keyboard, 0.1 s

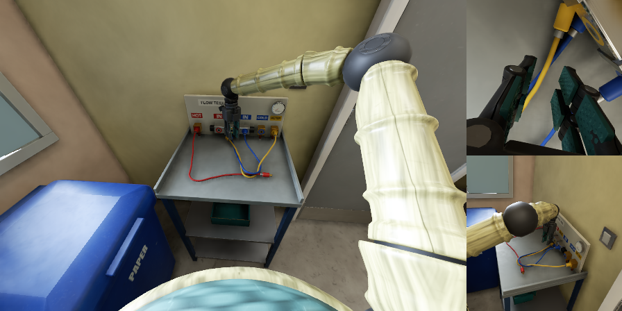R -4 451 707, 3 100 -6, 88 0 47, 30. Base. Head -4 40. Camera 533, 0 65 76, 100 0 0

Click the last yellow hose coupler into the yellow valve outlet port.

> f4 i1
